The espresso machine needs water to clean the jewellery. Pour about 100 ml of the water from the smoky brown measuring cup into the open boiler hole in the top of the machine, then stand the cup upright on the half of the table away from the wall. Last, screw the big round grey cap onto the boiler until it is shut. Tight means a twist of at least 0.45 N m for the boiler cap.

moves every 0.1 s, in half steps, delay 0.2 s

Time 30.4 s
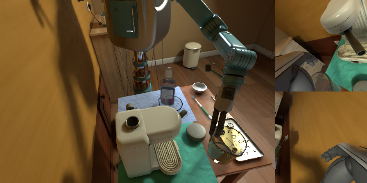C541 R454516420500600500442500419096t515488623i521606624m504606625e414451487 L561613336500600500544500590096t516527614i521380615m504379617e584562424

L479590531
L492586512
L498564504500500500500
L498534501
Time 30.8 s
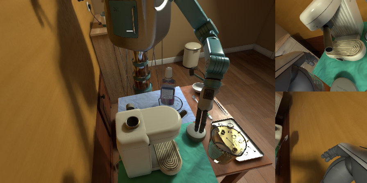C541 R454516420500600500442500419096t515488623i521606624m504606625e414451487 L555628346500600500540500592096t516527614i521380615m504379617e581570437

hold
hold
hold
L502512499t499496503i500505504m500506504
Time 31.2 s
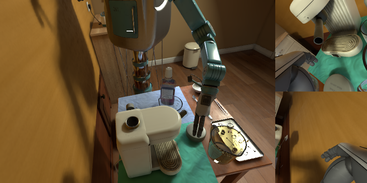C541 R454516420500600500442500419096t515488623i521606624m504606625e414451487 L555635347500600500540500592096t516527614i521380615m504379617e579572437

L500526497t499489507i500511507m500512507
L500542497t500489507i500512508m500513508
L500552497t500491505i500513507m500512505
L500558497i500513505m500512503
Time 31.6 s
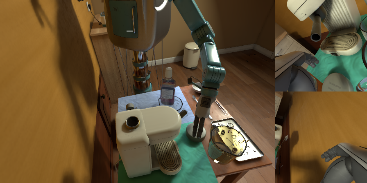C541 R454516420500600500442500419096t515488623i521606624m504606625e414451487 L555638346500600500540500592096t515521619i521386620m504387621e578572436

L499556496t500493503i500514503m500512501
L502546496t500488503i500510501m500511501
L502532496t500489502i500504500m500505500
L500518500t500492501i500502500m500505500
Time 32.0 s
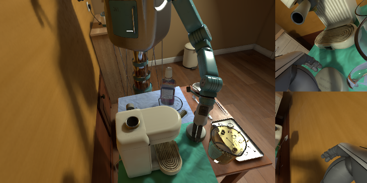C541 R454516420500600500442500419096t515488623i521606624m504606625e414451487 L555650345500600500540500592095t515512623i521403626m504401625e573574433

Lt500492502i500504501m500502500
Lt501475503i500517501m500508500
Lt502457500i499527500m500514499
Lt502452498i499531499m500516499
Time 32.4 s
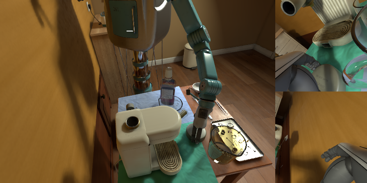C541 R454516420500600500442500419096t515488623i521606624m504606625e414451487 L555653345500600500540500592086t515506624i521405626m504405625e571575431

Lt502453496i499531498m500517498
hold
hold
hold
